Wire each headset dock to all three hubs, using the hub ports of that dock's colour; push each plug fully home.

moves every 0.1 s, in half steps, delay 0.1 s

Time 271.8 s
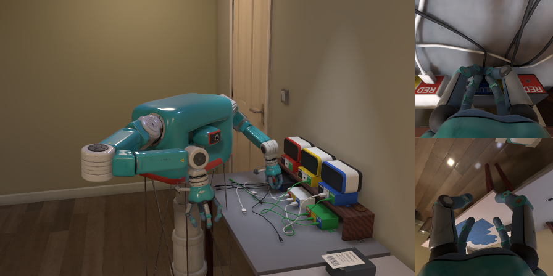C515 R497647541515599492595488528055t500466623i534500623m500534623r466500623e422589520 L582694723517598504416513553004t500507620i506500621m500489623r488500623e539622782

L528490507500500503500
L521492506500500500500
L515492504
L513494503
hold
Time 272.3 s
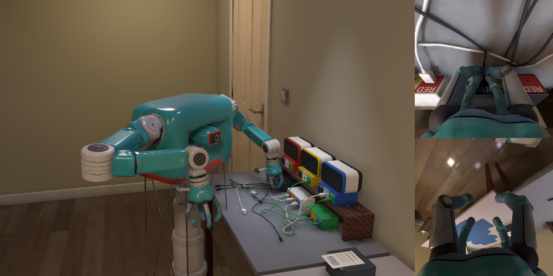C515 R498647541515599492595488528055t500466623i534500623m500534623r466500623e422589520 L583693723513599503416510553004t500507620i506500621m500489623r488500623e540622782

hold
L510494503t500483486i472500475m500533472r533500472
Lt500498496i490500491m500515488r515500488
L509494502t500517502i515500500m500490498r491500498
L506494502t500524503i524500502m500481500r482500500
L506494502t500525504i527500503m500479501r479500500
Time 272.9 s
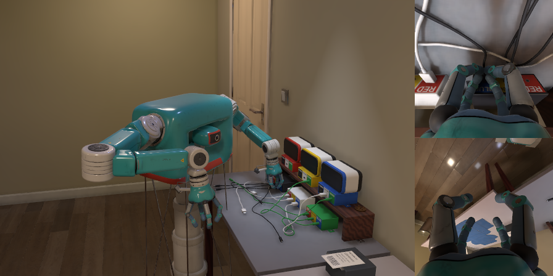C515 R498647541515599492595488528055t500466623i534500623m500534623r466500623e422589520 L582693723515599503416511552022t500520622i515500620m500485621r486500621e540622782

L506496502t500512502i519500503m500478502r477500502
L507496503i507500501m500481501r478500502
L507492503t500499500i500500501m500485500r478500502
L505482504i498500500m500498501r477500502
L502472501502502501500m500505501r478500502
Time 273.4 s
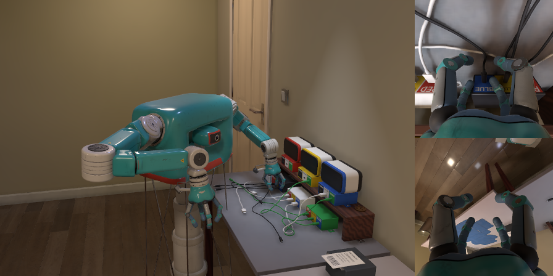C515 R498647541515599492595488528055t500466623i534500623m500534623r466500623e422589520 L581691722515599503415511552057t500531623i532500624m500461623r473500621e539621782

L491460498500502510500m500508501r480500502
L474456494498504522500m500506500
L442466486496512533500r501500501
L419478473496520540500r511500500
L425488447500528528500r513500500
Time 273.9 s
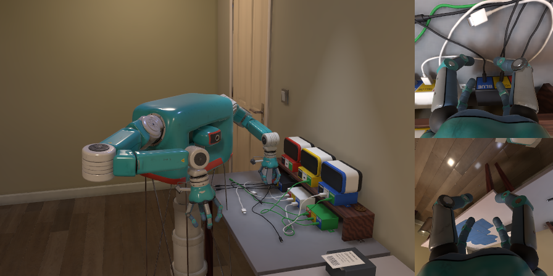C515 R498647541515599492595488528055t500466623i534500623m500534623r466500623e422589520 L569683719493600501420494559049t500531623i531500623m500469623r459500624e544616783

L445494422507534511500r510500499
L471496402510538503500
L493496394509540502500
L507496393506544499500e593556382
L510496392500546497500e599520385
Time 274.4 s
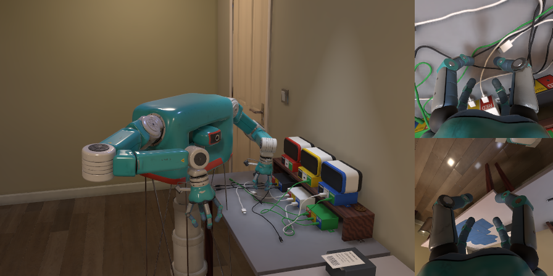C515 R498647541515599492595488528055t500466623i534500623m500534623r466500623e422589520 L562682693490599511447485583049t500531623i531500623m500469623r468500623e564634759

L512498394495546493500e590498393
L512498394489548491500e564502400
L509496394485550490500e540512409
L509496394482550490500
L509498394482548493500
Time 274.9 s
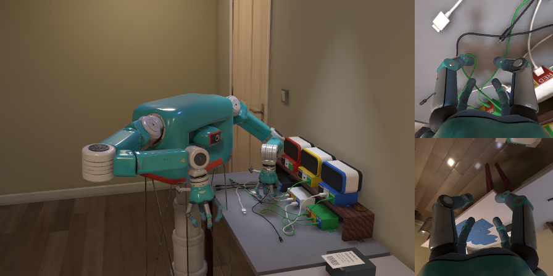C515 R498647541515599492595488528055t500466623i534500623m500534623r466500623e422589520 L566682664502600503488497599049t500531623i531500623m500469623r469500623e581636732

L511498395484548492500
L511498395485548493500
L511496395490548497500
L512496394494544498500
L512498394496542499500
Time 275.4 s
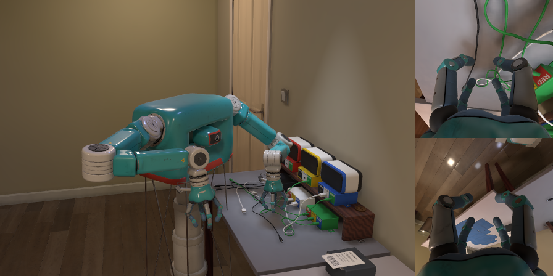C515 R498647541515599492595488528055t500466623i534500623m500534623r466500623e422589520 L569682635505599491532507594049t500531623i531500623m500469623r469500623e585635709

L511498395497540500500
L509498397498536499500
L510500402497530497500
L508504414496524499500
L507516441498518499500
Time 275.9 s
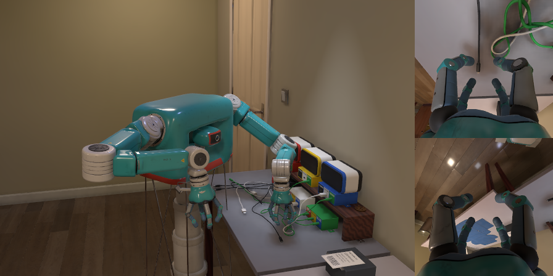C515 R498647540515599492595488528055t500466623i534500623m500534623r466500623e422589520 L572683607502599488560509580049t500531623i531500623m500469623r469500623e583630685

L504526467498510499500
L500518487498504499500
L498506499
L499498502500500500500
hold
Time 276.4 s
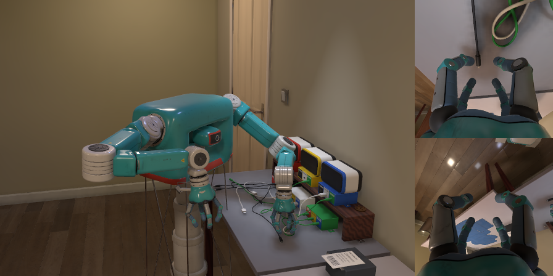C515 R498647541515599492595488528055t500466623i534500623m500534623r466500623e422589520 L572687603502599488564509576049t500531623i531500623m500469623r469500623e581630681

L497498503t500496500i495500500m500504500r503500500
L491506508502500501500t500495500m500505500r510500500
L484514513t500495500i495500500m500505500r507500500
L483512512502500501500t500495500i495500500m500505500
L488506508t500495500i495500500m500505500r504500500
L493512505t500493498i490500497m500510497r510500497
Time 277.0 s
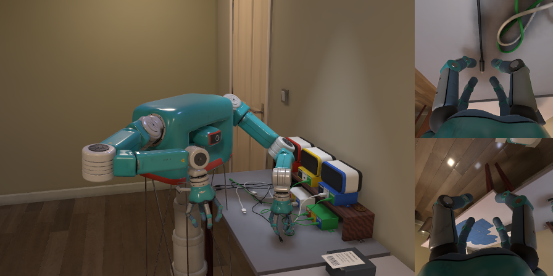C515 R498647541515599492595488528055t500466623i534500623m500534623r466500623e422589520 L569690605501599489564508576036t500524623i525500623m500475623r476500623e580632682

L497520503t500498500i498500500m500503500r502500500
L499528502t500492497i488500495m500512495r511500496
L500528500t500502501i502500501m500498501r497500501
L500518500
hold
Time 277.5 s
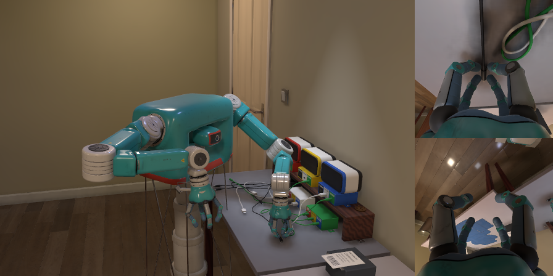C515 R498647541515599492595488528055t500466623i534500623m500534623r466500623e422589520 L569697605501599489564508577023t500519622i517500621m500483621r483500621e579634682

L499498502
Lr499500501
Lt500497501i497500501m500503501r503500501
L499502502t500496500i496500500m500504500
L499506502t500495500i495500500m500505500r505500500
Lt500495500i495500500m500506500r506500500
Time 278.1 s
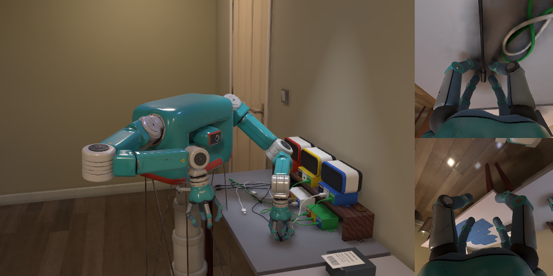C515 R498647541515599492595488528055t500466623i534500623m500534623r466500623e422589520 L569697605501599489564508577023t500518623i518500623m500481623r481500623e578634682

Lt500496500i496500500m500505500r506500500
Lt500496501i496500501m500505500r506500500
L497504500500500500500t500496500i496500500m500501499r501500499
Lt500496500i496500500
L497504500t500495500i499500500m500500499
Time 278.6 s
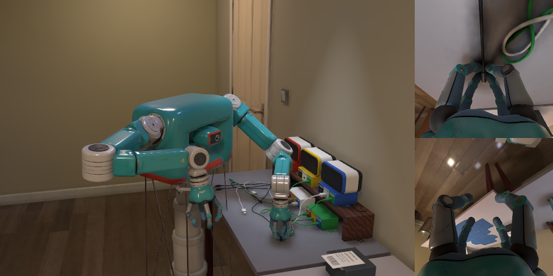C515 R498647541515599492595488528055t500466623i534500623m500534623r466500623e422589520 L569697605501599489564508577013t500512623i512500623m500485624r485500624e578634682

Lt500495497i492500496m500510495r511500495
Lt500485490i477500485m500526485r526500485
Lt500477482i466500472m500536472r536500472
Lt500476481i465500469m500537469r537500469
Lr536500469
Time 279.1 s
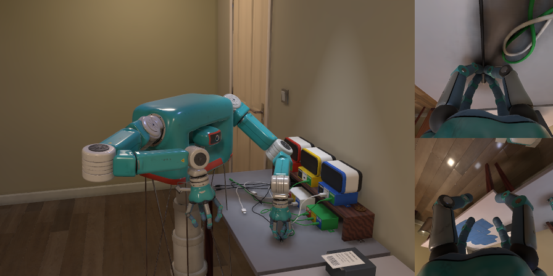C515 R498647541515599492595488528055t500466623i534500623m500534623r466500623e422589520 L569697605501599489564508577006t500508621i508500621m500488622r488500622e578635682

L499500502t500478483i469500472
L499496502
L499488502
L498472499t500481486i471500475m500533473r534500473
L498462499t500486491i477500483m500527481r528500481
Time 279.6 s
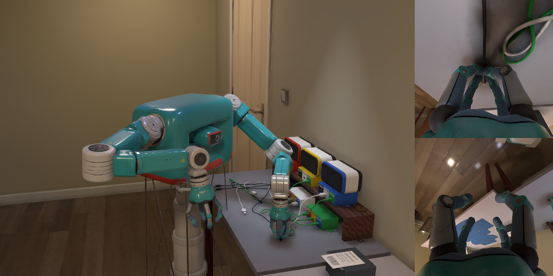C515 R498647541515599492595488528055t500466623i534500623m500534623r466500623e422589520 L569696605501599489564508577005t500506620i507500621m500488622r488500622e579634682

L500472500
hold
Lr528500480
hold
L499492502500498500500
L498470506502492501500
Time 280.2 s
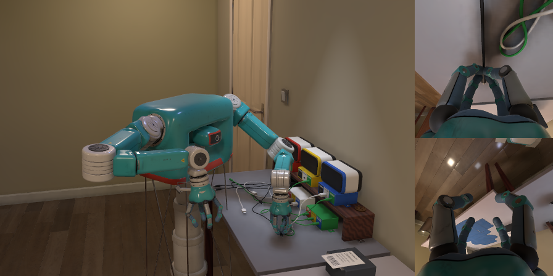C515 R498647541515599492595488528055t500466623i534500623m500534623r466500623e422589520 L569691605501599489564508577005t500506620i508500621m500488623r488500623e580633682

L500448513502482501500
L501438534503464500500
L501440555503450500500
L504450562503442500500t500485489i475500480m500529478r529500478
L506458559503440500500t500482487i472500477m500532475r532500475
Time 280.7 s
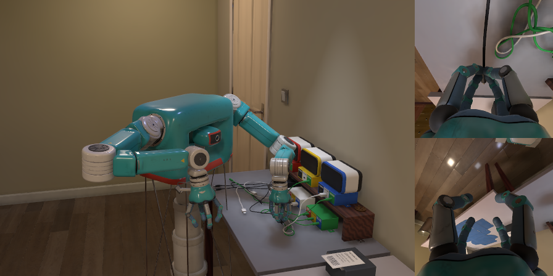C515 R498647541515599493595488528055t500466623i534500623m500534623r466500623e422589520 L570678614504600491538507592005t500506620i508500621m500488623r488500623e584631690

L509464556503440500500t500480485i470500473m500535471r535500471
L514466553503442500500t500485490i475500481m500529479r529500479e521482538
L522472552501442498500t500486490i477500482m500527480r528500480e535460539
L529476550500440497500e534456541
L535482546500440497500e526468541
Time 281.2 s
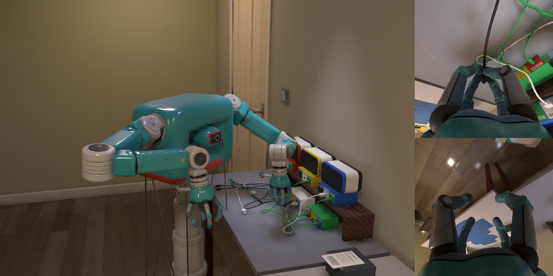C515 R498647541515599493595488528055t500466623i534500623m500534623r466500623e422589520 L574670629508600496483505598005t500506620i508500621m500488623r488500623e590626701

L541482544500440497500e521468540
L547486544500440497500e518470541
L554490541498440496500e510480542
L561492542498442496500
L570494541498444496500
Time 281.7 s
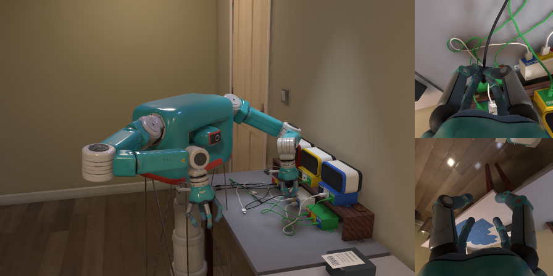C515 R498647541515599492595488528055t500466623i534500623m500534623r466500623e422589520 L587667641511599501433507574005t500506620i508500621m500488623r488500623e594620712

L576496536498456496500
L574500529498472496500
L562502519500486497500
L547502512
L525500507
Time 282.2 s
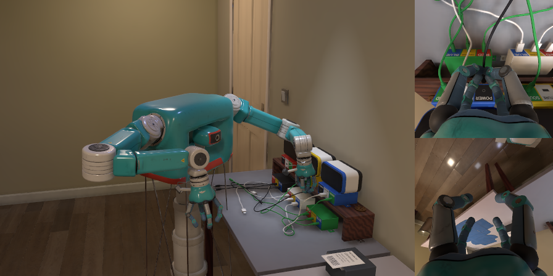C515 R498647541515599492595488528055t500466623i534500623m500534623r466500623e422589520 L606667648513599504415509551005t500506620i508500621m500488623r488500623e594618719

hold
hold
hold
hold
L509496502498498499500
L517498504498496499500
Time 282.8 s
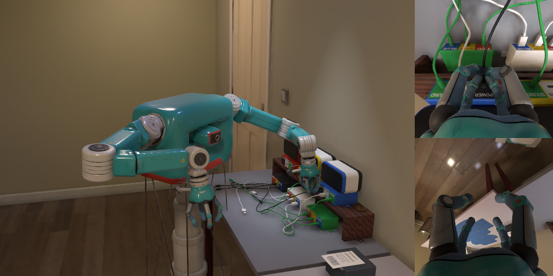C515 R498647541515599492595488528055t500466623i534500623m500534623r466500623e422589520 L608667649513599504415510551005t500506620i508500621m500488623r488500623e594617719

L516500505
L510502503
L509502502
L506500502
L506498502502500494500t500485489i475500480m500529479r529500478
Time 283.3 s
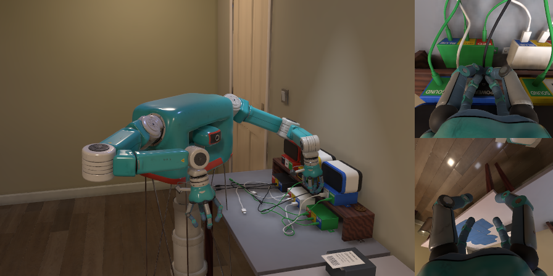C515 R498647541515599492595488528055t500466623i534500623m500534623r466500623e422589520 L611668650514599503414510550005t500506620i508500621m500488623r488500623e594617720

L509494502504498488500t500482487i472500477m500532475r532500475
L510492503503498487500t500480485i469500473m500535471r535500471
L515490504503500487500t500479483i468500471m500536469r536500468
L521490506
L525490507
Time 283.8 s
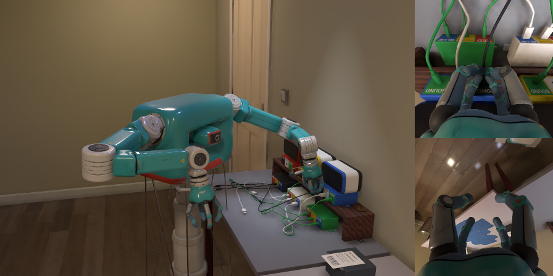C515 R498647541515599493595488528055t500466623i534500623m500534623r466500623e422589520 L613668650521598506415515550005t500506620i507500621m500488623r488500623e595617719

L525490507
L528490507
L529490508498498499500
L528488507497498503500
L521490506
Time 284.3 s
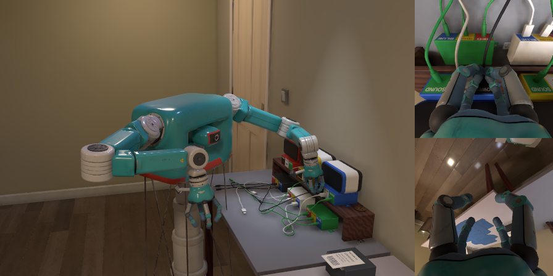C515 R497647541515599493595488528055t500466623i534500623m500534623r466500623e422589520 L613667650518598505415513551005t500506620i507500621m500488623r488500623e595616720

L515490504
L513492503
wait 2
L512492504t500482486i472500475m500533472r533500472
L510492503t500494495i486500490m500518487r519500487
L509492502t500510502i506500500m500498498r498500498
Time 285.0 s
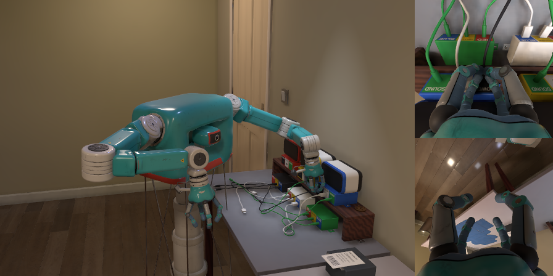C515 R498647541515599493595488528055t500466623i534500623m500534623r466500623e422589520 L613667650517598504415512550005t500506620i507500621m500488623r488500623e595616720

L506492502t500515503i514500502m500490500r490500500
Lt500516503i516500502m500489500r489500500
L504494501t500512502i512500502m500487501r489500500
L503494503t500503500i505500501m500487502r490500501
L503490503t500499500i500500501m500487503r490500502
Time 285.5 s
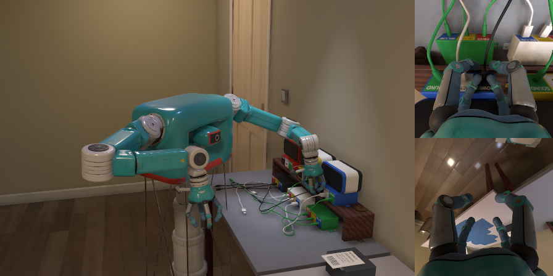C515 R498647541515599492595488528055t500466623i534500623m500534623r466500623e422589520 L613666650519598505415514550027t500524623i522500623m500483621r481500621e595616719

L503482503500498500500
L500474500i499500500m500490502r494500502
L478478495m500491502
L449488490r499500501
L420496481m500502500r504500500e499510479
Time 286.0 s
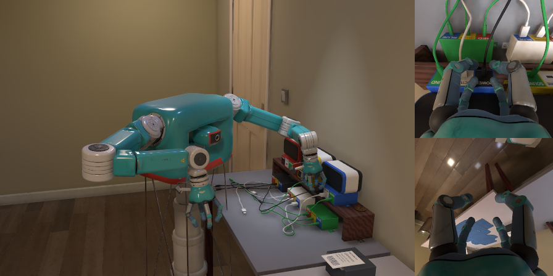C515 R498647541515599492595488528055t500466623i534500623m500534623r466500623e422589520 L607663649519598505414514550037t500522623i521500623m500471624r473500624e595616718

L402494477m500506499r505500499e506494471
L394494478m500507499e512476463
L395494487e513468462
L404494510e510470475
L418494531r501500500e508478496
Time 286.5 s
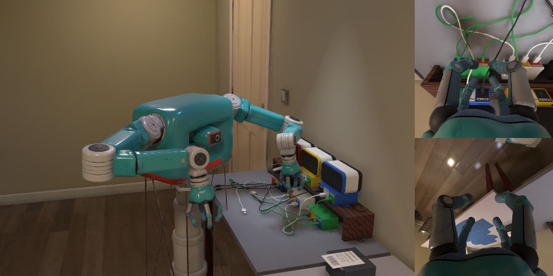C515 R498647541515599492595488528055t500466623i534500623m500534623r466500623e422589520 L583662644519598505414514550031t500522623i521500623m500477623r477500623e597611710

L441494544e503490515
L463496545
L483496527
hold
hold
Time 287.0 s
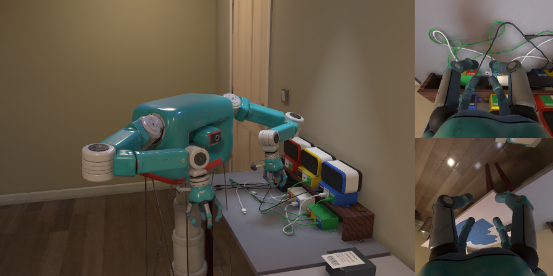C515 R498647541515599492595488528055t500466623i534500623m500534623r466500623e422589520 L571661654519598505414514550030t500522623i521500623m500478623r478500623e598610714

hold
hold
B500500505
B500500514
B500500527
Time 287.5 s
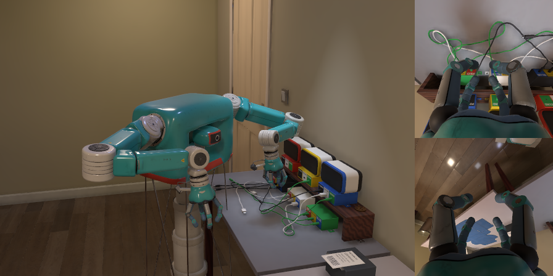C515 R499647541515599493595488529055t500466623i534500623m500534623r466500623e424589519 L571661654518598505414514549030t500522623i521500623m500478623r478500623e597610715

R499496502 L497498503 B500501538
B500502546
R503498500 B500503554
B500504562
L499498502 B500506568
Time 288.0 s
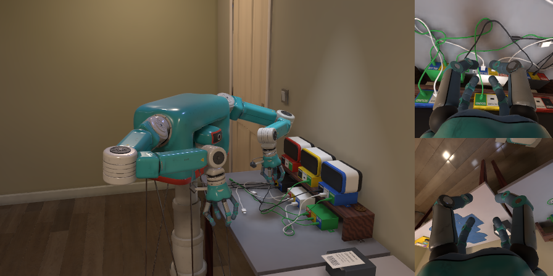C515 R517647545516599495589488544055t500466623i534500623m500534623r466500623e449589511 L570661668517598508407514535030t500522623i521500623m500478623r478500623e584610734

R502498501 B500508572
B500510575
L502498501 B500511576
B499513576
B499516574
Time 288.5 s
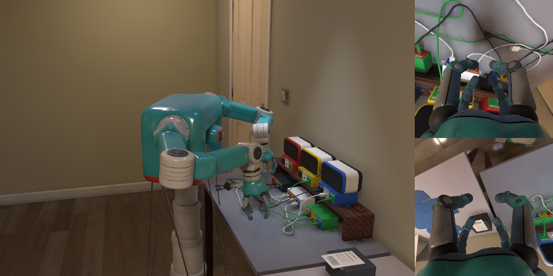C515 R547647559517599500573488567055t500466623i534500623m500534623r466500623e492589507 L563661692515598512401514507030t500522623i521500623m500478623r478500623e558610760

B498519572
B498521567
B498523563
B498526556
B497528547
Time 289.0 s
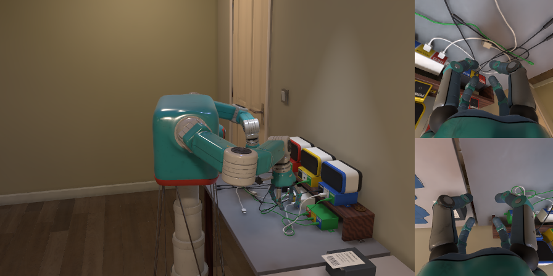C515 R574647581516599504551488585055t500466623i534500623m500534623r466500623e532589514 L551661713510598516403514479030t500522623i521500623m500478623r478500623e530610775

R497498500 B496529540
B496531534
B496532529
L500498500 B496534518
R500498497
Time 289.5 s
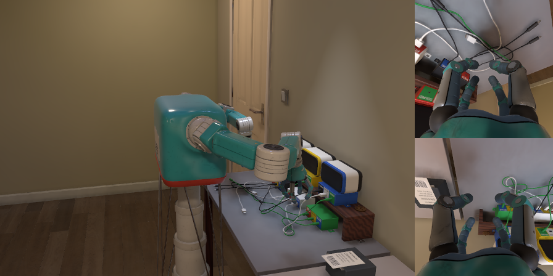C515 R581647590515599506543488590055t500466623i534500623m500534623r466500623e546589519 L546662719509598517406514470030t500522623i521500623m500478623r478500623e518610779

hold
hold
hold
hold
hold
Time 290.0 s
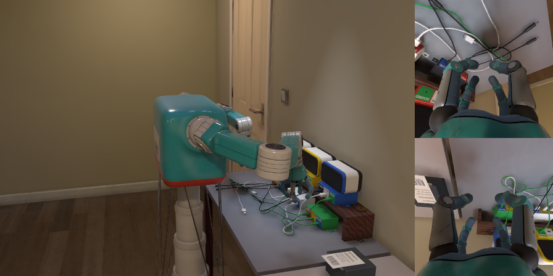C515 R581647590515599506541488590055t500466623i534500623m500534623r466500623e547589520 L544661720508598517406514468030t500522623i521500623m500478623r478500623e516610779

hold
hold
hold
L506512499499524504500t500502500i502500500m500498500r498500500 B500500500
L508524499498548509500t500510500i511500500m500490500r490500500
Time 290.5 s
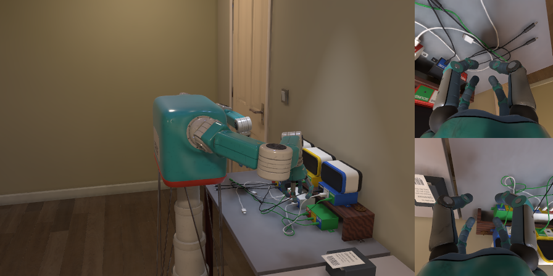C515 R581647590515599506541488590055t500466623i534500623m500534623r466500623e547589520 L544662720508598517406513470030t500522623i521500623m500478623r478500623e516610779

L510528500498556509500t500515500i515500500m500485500r485500500
L510524498497558507500t500512500
L507520498497558507500
L508518499497558507500m500497500
R498498499 L508518499498558506500
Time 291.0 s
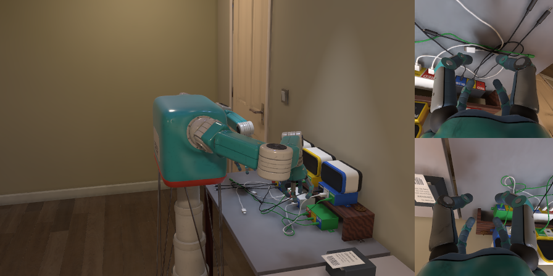C515 R581647591515599506541488590055t500466623i534500623m500534623r466500623e547589520 L547669719508599510403505522059t500537623i536500623m500464623r464500623e514609780

L507516498498560506500
L506516499498560506500
L506516499497558503500
L506518499496558502500
L506516499496558502500
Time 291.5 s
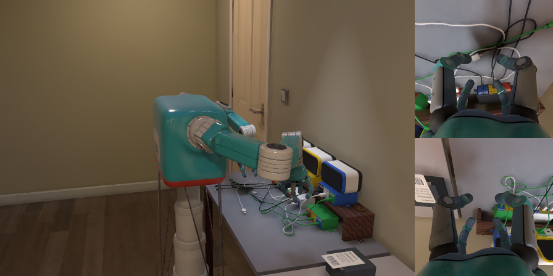C515 R581647590515599506541488590055t500466623i534500623m500534623r466500623e547589520 L549674719507600503429503570060t500537623i537500623m500464623r463500623e514607781

L506516499496558502500
L506516499497560500500e503492500
L507518501497560500500e506488499
L507520498496558499500
L507522498497558497500
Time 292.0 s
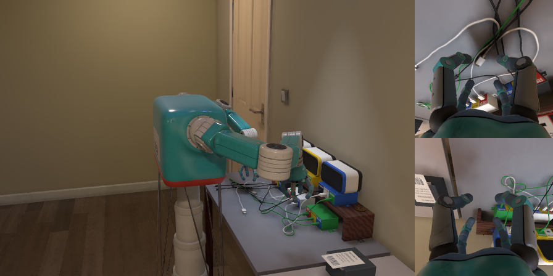C515 R581647590515599506541488590055t500466623i534500623m500534623r466500623e547589520 L551680719506600496476505597060t500537623i537500623m500464623r463500623e515605781

L506524499497558497500
L504528501497550497500
L500530500497540497500
L500520500498524499500
hold
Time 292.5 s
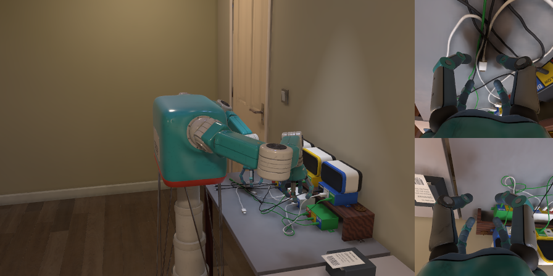C515 R581647590515599506541488590055t500466623i534500623m500534623r466500623e547589520 L552688718506599491521508597060t500537623i537500623m500464623r463500623e515607781

hold
L498496499
L501496498500500497500t500496500i496500500m500504500r504500500
L516502490498500493500t500495500i495500500m500505500r505500500
L529506480497498487500t500495500i495500500m500505500r505500500
